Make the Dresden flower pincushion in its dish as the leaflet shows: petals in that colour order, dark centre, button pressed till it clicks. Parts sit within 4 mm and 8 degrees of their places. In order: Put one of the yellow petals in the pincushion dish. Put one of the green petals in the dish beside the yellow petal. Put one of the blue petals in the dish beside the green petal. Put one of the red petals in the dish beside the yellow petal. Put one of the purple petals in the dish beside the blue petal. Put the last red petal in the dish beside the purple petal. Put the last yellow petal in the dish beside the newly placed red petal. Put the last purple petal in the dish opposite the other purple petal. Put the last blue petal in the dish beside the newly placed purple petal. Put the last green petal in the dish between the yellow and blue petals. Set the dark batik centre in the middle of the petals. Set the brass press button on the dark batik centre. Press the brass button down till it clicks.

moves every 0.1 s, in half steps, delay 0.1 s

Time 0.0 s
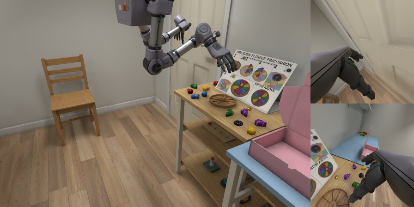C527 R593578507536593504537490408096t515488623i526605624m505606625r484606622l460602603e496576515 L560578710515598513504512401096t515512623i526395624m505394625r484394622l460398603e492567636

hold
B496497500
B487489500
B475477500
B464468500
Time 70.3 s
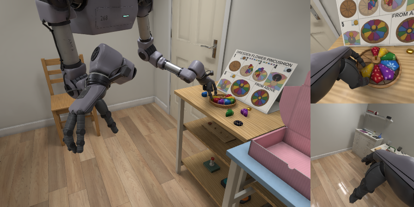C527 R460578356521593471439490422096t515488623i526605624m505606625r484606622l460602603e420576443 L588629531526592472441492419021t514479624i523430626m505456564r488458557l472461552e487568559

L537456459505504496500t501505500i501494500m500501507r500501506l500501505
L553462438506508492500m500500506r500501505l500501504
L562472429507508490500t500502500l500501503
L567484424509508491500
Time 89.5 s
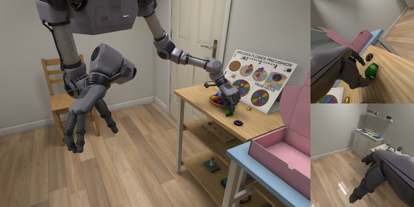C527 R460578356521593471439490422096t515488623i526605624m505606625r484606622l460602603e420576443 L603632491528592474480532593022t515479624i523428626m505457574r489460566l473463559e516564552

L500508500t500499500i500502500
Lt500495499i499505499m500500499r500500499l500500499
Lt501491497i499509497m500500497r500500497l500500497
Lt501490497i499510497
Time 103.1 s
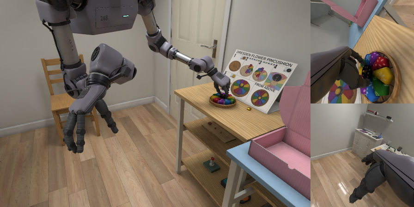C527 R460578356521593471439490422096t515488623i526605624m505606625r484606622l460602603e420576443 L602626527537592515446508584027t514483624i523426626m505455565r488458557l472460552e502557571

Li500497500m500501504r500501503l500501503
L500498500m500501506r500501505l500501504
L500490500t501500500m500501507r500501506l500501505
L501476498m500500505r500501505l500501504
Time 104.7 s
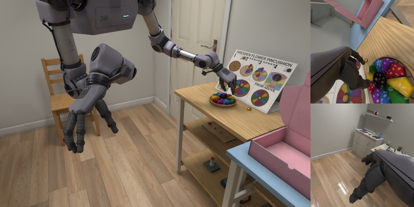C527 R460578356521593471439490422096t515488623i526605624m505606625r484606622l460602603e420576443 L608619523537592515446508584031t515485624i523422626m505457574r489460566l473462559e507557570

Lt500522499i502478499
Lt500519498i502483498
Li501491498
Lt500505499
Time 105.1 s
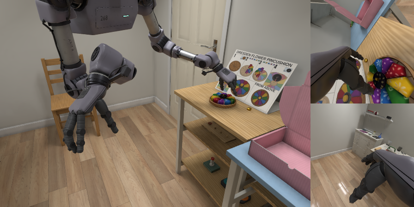C527 R460578356521593471439490422096t515488623i526605624m505606625r484606622l460602603e420576443 L608619523537592515446508584065t515507624i526398626m505457574r489460566l473462559e507557570

hold
hold
L514508491505498498500t500497501i499504501
L528518481512496499500t500493502i499507501
L546528463522492498500t500490501i499509500
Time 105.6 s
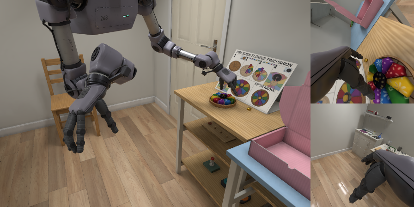C527 R460578356521593471439490422096t515488623i526605624m505606625r484606622l460602603e420576443 L609619523537591516446507584070t515512623i526397625m505457574r489460566l473462559e507558568

L560536455529490497500t500489501i499509500
L572544445522490498500t500490498i499509497
L576546445504494497500t500490493i499510493
L572544452486498497500t500490489i499510489
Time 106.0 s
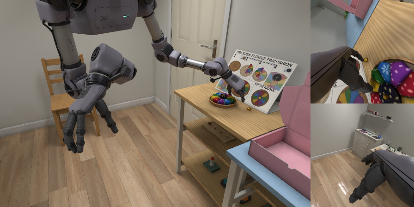C527 R460578355521593471439489422096t515488623i526605624m505606625r484606622l460602603e420576444 L620626515537588531441496581050t515498625i524410625m505457574r489460566l473462559e514567544

L562542463471500499500t501489486i500509487
L551528472471502499500t500491490i499509491
L539518482479502498500t500496495i500504496
L519512490t500497498i500503499
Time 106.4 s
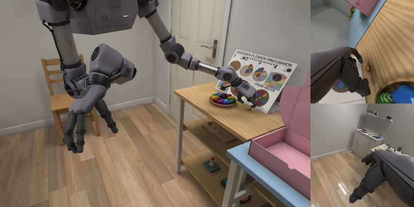C527 R460578356521593471439490422096t515488623i526605624m505606625r484606622l460602603e420576444 L633635506537591518441508580029t515484610i524424610m505457574r489460566l473462559e528564530

L506506497t500497500i500501500
Lt500494499i500503499m500500498r500500499l500500499
L500500500t500499500i500501500m500500501r500501500l500500501
Lt500498499i500503499m500500499r500500499l500500499
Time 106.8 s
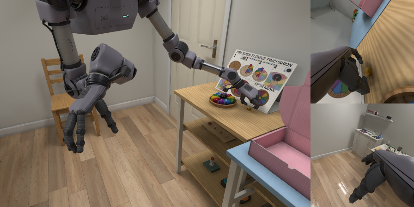C527 R460578356521593471439490422096t515488623i526605624m505606625r484606622l460602603e420576443 L636636504538591514441512580023t515480608i523427609m505456574r489460566l473462559e531562528

Lt500501501i500500501m500500501r500500501l500500501
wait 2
L500508500t500501500
L500518500499498502500t500498500i500502500
L500524500t500494500i499506500
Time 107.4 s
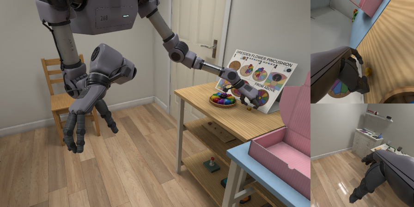C527 R460578356521593471439490422096t515488623i526605624m505606625r484606622l460602603e420576443 L636637504538591514441512580023t515480609i523428610m505457574r489460566l473462560e532562527

L500522500t500491500i499509500
L500514500t500490500i499505500
Li499506499
L500502500t501506499i500502499l500500499
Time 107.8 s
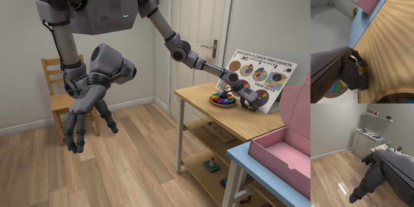C527 R460578356521593471439490422096t515488623i526605624m505606625r484606622l460602603e420576443 L636641504537592514440512580011t515472609i522435610m505457574r489460566l473462560e534560525

Lt501505499i500504498m500500498r500500498l500500498
Lt501504499m500500497r500500497l500500497
Lt500500499m500500497r500500497
Lt500499500i500502500m500500497r500500497l500500498
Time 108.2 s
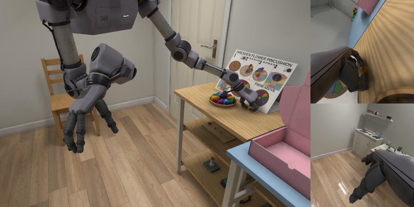C527 R460578356521593471439490422096t515488623i526605624m505606625r484606622l460602603e420576443 L636641504537592514441511580012t515475608i522438609m505456572r489460564l473462558e535560524

Lm500500497l500499498
Li500502500r500499498
Lt501498500i500503500
hold
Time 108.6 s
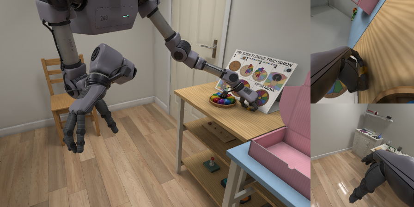C527 R460578356521593471439490422096t515488623i526605624m505606625r484606622l460602603e420576443 L636641504537592514440511580011t515474608i522439609m505456569r489460561l473462555e534560524

L500500500i500503499
L500494500
L497480501
L496464503
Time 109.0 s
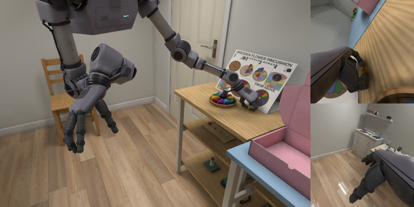C527 R460578356521593471439490422096t515488623i526605624m505606625r484606622l460602603e420576443 L636640504537592514441511580011t516473608i522439610m505456569r488459561l473461555e534560525

L490442511
L476428519
L451434538
L429450553
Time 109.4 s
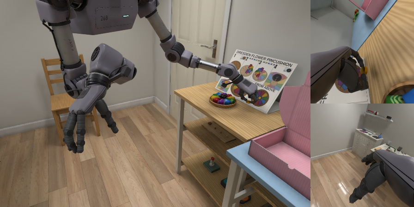C527 R460578356521593471439490422096t515488623i526605624m505606625r484606622l460602603e420576443 L632628507537592515440511580011t516473609i522439610m505456569r488459561l473461555e527564534

L416474562t500498499i500504498m500500499
L412488565r500500499l500500499
L417500560t500497499m500499498
L426506556i500505498m500499498r500499498l500499498
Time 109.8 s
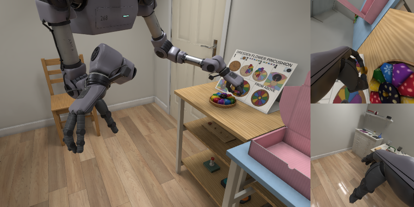C527 R460578356521593471439490422096t515488623i526605624m505606625r484606622l460602603e420576443 L616623519537592515440511580010t516473608i522439609m505456568r488459560l473461555e512563557

L441508544r500499498
L459506531i500504499m500500499
L480502517t500498499i500503499
Lm500501501r500501501l500501501
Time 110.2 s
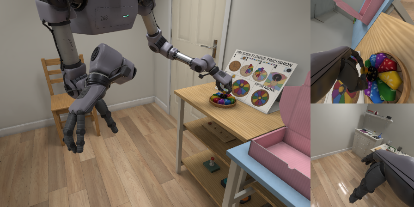C527 R460578356521593471439490422096t515488623i526605624m505606625r484606622l460602603e420576443 L605624527537592515441511580011t515473609i522440610m505456566r488458558l472460553e503558570

L500502500r500501502
Lm500500502
hold
hold
L500506500499502502500
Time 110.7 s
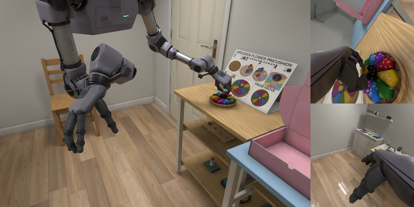C527 R460578356521593471439490422096t515488623i526605624m505606625r484606622l460602603e420576443 L605624528537592514441511580011t515473609i522439610m505456568r488459560l473461554e503557571

L498512499500502504500
L500514500
L500514500t501499499i500502499
L500512500t500499500i500501500
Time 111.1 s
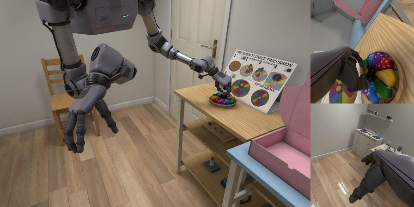C527 R460578356521593471439490422096t515488623i526605624m505606625r484606622l460602603e420576443 L604626528535593514441510580011t515473609i522439610m505456568r488459560l473461554e503558570

L500508500t500501500i500499500
L501504498
L500502500t500501500
Lt500501500i500499500
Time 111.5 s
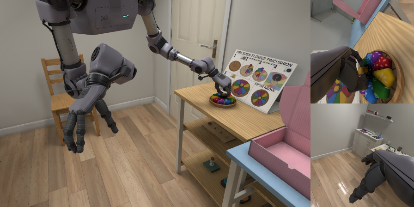C527 R460578356521593471439490422096t515488623i526605624m505606625r484606622l460602603e420576443 L604628528535592514441510580012t515474609i522438610m505456568r488459560l473461554e503559569

Lt500504500i500497500
Lt500505500i500495500
Lt500502500i500495500m500500502r500500502l500500501
L500498500t500498500m500501504r500501504l500501503
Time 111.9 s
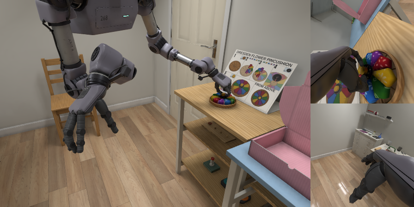C527 R460578356521593471439490422096t515488623i526605624m505606625r484606622l460602603e420576443 L604628528535593514441510580018t515478609i523435610m505456568r488459560l473461554e503559569

L500490500498498499500t501496500m500501505r500501504l500501504
L500478500496494498500r500501503l500501504
L502474501494488499500m500500502r500500502
L502478501488478498500
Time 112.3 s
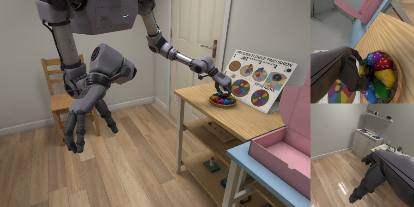C527 R460578356521593471439490422096t515488623i526605624m505606625r484606622l460602603e420576443 L604626528536592514440512579016t515476609i523432610m505457573r489460564l473463558e503558570

L499482502484470496500r500500501
L497486501481468497500
L500486500481468497500m500500501
L500486500481468497500
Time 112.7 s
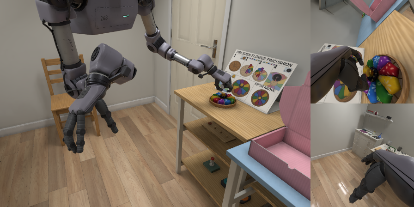C527 R460578356521593471439490422096t515488623i526605624m505606625r484606622l460602603e420576443 L604622528535593511427520565015t516475609i523432610m505457574r489460566l473463559e500558571

L498486499481468497500
L497486501481468497500
L499486502481468497500
L498486504482466500500
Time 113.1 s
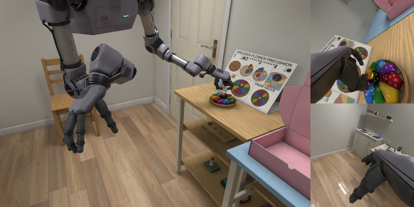C527 R460578356521593471439490422096t515488623i526605624m505606625r484606622l460602603e420576443 L604619528534594506415528544015t516475609i523432610m505457574r489460566l473463559e497559571

L496488503482466500500
L492494503482468500500
L487500504484468501500
L486506506483470502500
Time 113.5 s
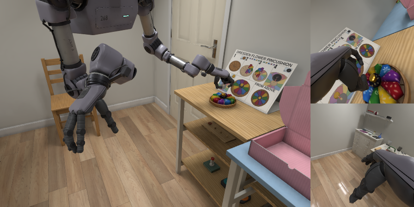C527 R460578356521593471439490422096t515488623i526605624m505606625r484606622l460602603e420576443 L603616528534594502408533519015t516475609i523432610m505457574r489460566l473463559e495560570

L490508506487478502500
hold
L499500502500496500500
hold
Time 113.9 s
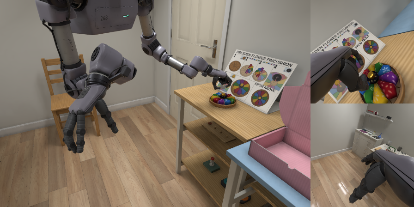C527 R460578356521593471439490422096t515488623i526605624m505606625r484606622l460602603e420576443 L601618529532595499405532502015t516475609i523432610m505457574r489460566l473463559e493561569

hold
Lt503498501i500497501m500500501
Lt524486503i501483508m500501515r500501507l500500502
Lt543467496i505451504m500471545r500492533l500500515
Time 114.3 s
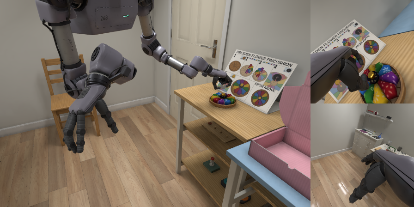C527 R460578356521593471439490422096t515488623i526605624m505606625r484606622l460602603e420576443 L601617529533595500405533501015t518474610i523430611m505457576r489460566l473463559e493562568

Lt543449481i506441492m500418543r497450553l496476541
Lt521442467i505450480m500399511r492407530l486432534
Lt497454470i503474483m500427484r492411497l483418505
Lt489475483i501489491
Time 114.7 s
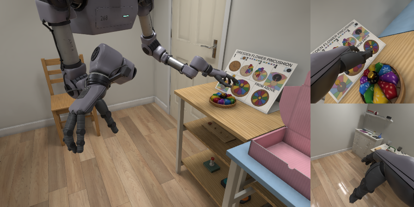C527 R460578356521593471439490422096t515488623i526605624m505606625r484606622l460602603e420576443 L601617529533595500405533501034t569414586i529363603m505367618r483389619l464416605e493562568

Lt494494497i500501501m500494495r499486491
Lt497507506i497523519m500522513r501506504l499497497
Lt493521512i494555530m500570515r504545518l503516511
Lt482534510i492577521m500595480r508586497l513559514
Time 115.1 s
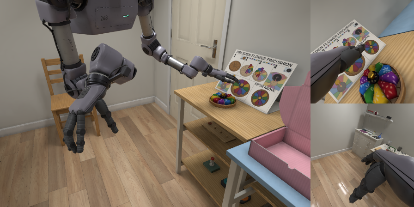C527 R460578356521593471439490422096t515488623i526605624m505606625r484606622l460602603e420576443 L601617529533595500405533501019t559404581i528373612m505368618r481368609l456380588e493562568

Lt470542501i493569506m500572453r507583459l516578483
Lt471535493m500530456r503547447l511558460
Lt481522493l504522463
Lt492507496m500501494
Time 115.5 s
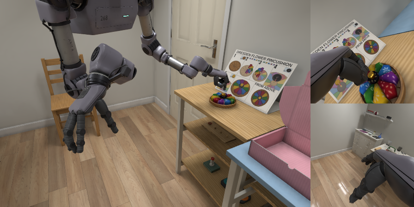C527 R460578356521593471439490422096t515488623i526605624m505606625r484606622l460602603e420576443 L601617529533595500405533501000t528451585i521449626m505456578r489460572l473462569e493562568

Lt498502499l500500495
L498508499t498502498i500501500r500500499
L499522497
L498532499t499501499
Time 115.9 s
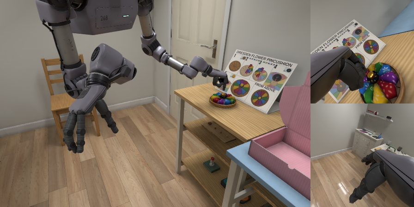C527 R460578356521593471439490422096t515488623i526605624m505606625r484606622l460602603e420576443 L601618529533595500405533501000t522455581i520452625m505457574r489460566l473462560e493562568

L498530499
L497524501
L495526502
L490536502
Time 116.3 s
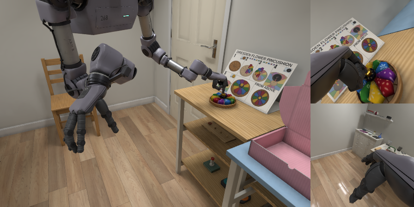C527 R461578356521593471439490422096t515488623i526605624m505606625r484606622l460602603e420575443 L601622529533594500406533502000t521456580i520454624m505457574r489460566l473462560e492564565

L488546501
L488550501i500498501
L486550502
hold
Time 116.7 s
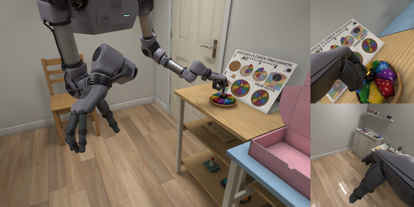C527 R461578356521593471439490422096t515488623i526605624m505606625r484606622l460602603e419575444 L602623529535594499406535502000t521456580i520455624m505457574r489460566l473462560e491564565

Li500496501
L488542501i500496501
L490528502
L493512501i500497501
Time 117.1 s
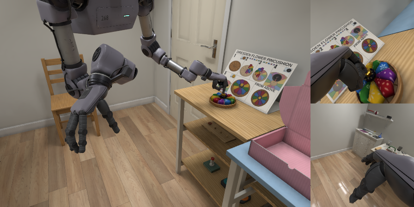C527 R461578356521593471439490422096t515488623i526605624m505606625r484606622l460602603e419575444 L601622529535594499406535502000t521456580i520454624m505457574r489460566l473462560e491564565

L497498501i500498501
L500482500i500499501
L503468499
L504470502i500502499
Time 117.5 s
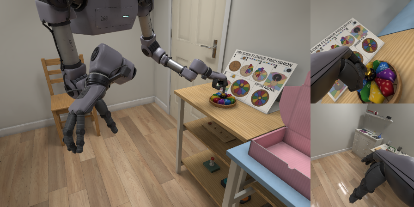C527 R460578355521593471439490422096t515488623i526605624m505606625r484606622l460602603e420576443 L601620529533595499406533501000t521456580i521450625m505457574r489460566l473462560e492563566

hold
L500498500i500501500
hold
hold
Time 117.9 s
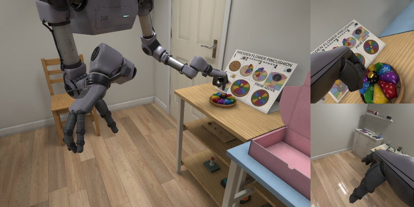C527 R460578356521593471439490422096t515488623i526605624m505606625r484606622l460602603e420576443 L601617529532595500405532501000t521456580i520454624m505457574r489460566l473462560e493562568

hold
L494476499
L484450496
L460432490
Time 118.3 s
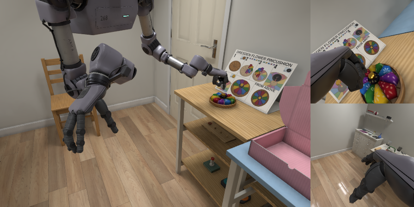C527 R460578355521593471439490422096t515488623i526605624m505606625r484606622l460602603e420576443 L600614529533595500405533501000t521456580i520453625m505457574r489460566l473462560e493561569

L437432483
L423436478
L423440478
L439456484
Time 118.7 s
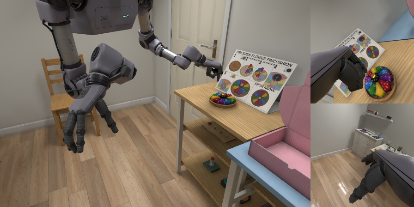C527 R460578356521593471439490422096t515488623i526605624m505606625r484606622l460602603e420576443 L587600525533594500406533501000t521456580i520453625m505457574r489460566l473462560e488554579

L455470488
L479484493
hold
L500500500
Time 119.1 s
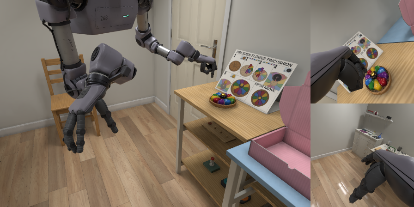C527 R460578356521593471439490422096t515488623i526605624m505606625r484606622l460602603e420576443 L580595523533595500405533501000t521456580i520453625m505457574r489460566l473462560e482551582

hold
hold
Lt499500508i501491503m500500504r500500501
Lt498508529i502472505m500498521r500501513l500502505
Lt495532542i504455502m500477542r500492537l500499526
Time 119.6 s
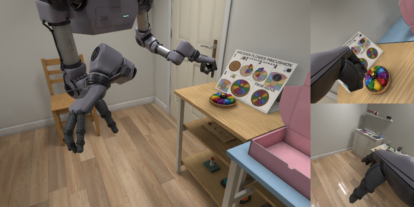C527 R460578356521593471439490422096t515488623i526605624m505606625r484606622l460602603e420576443 L580595523533595500405533501000t521456582i521451625m505457575r489460566l473462560e482551582

Lt495549532i504457498m500445543r497456552l496475546
Lt497545513i503470495m500448526r495440540l489445539
Lt499527499m500466507r496451515l488443515
Lm500484500r498475500
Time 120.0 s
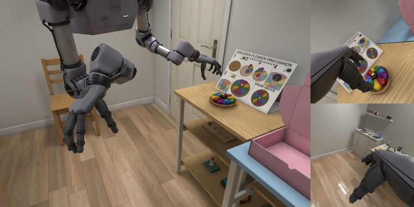C527 R460578356521593471439490422096t515488623i526605624m505606625r484606622l460602603e420576443 L580595523532595500405532501081t516501625i525400626m505410626r486422622l469437608e482551582

Lt500503499r499488498l497486495
hold
hold
Ll500499500
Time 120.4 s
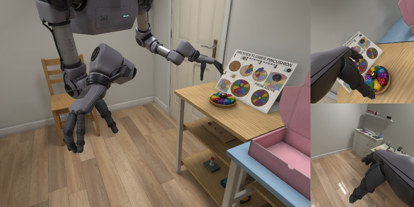C527 R460578356521593471439490422096t515488623i526605624m505606625r484606622l460602603e420576443 L580595523533595500405533501096t515512623i526395625m505394626r484394622l461401604e483551582

Ll500499500
Ll499498499
hold
hold
hold
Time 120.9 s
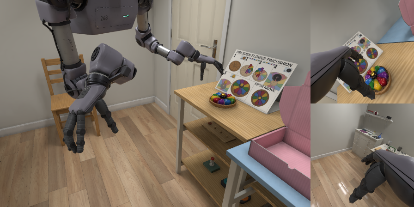C527 R460578356521593471439490422096t515488623i526605624m505606625r484606622l460602603e420576443 L580595523533595500405533501096t515512623i526395625m505394626r484394622l460399604e482551582

hold
hold
hold
hold
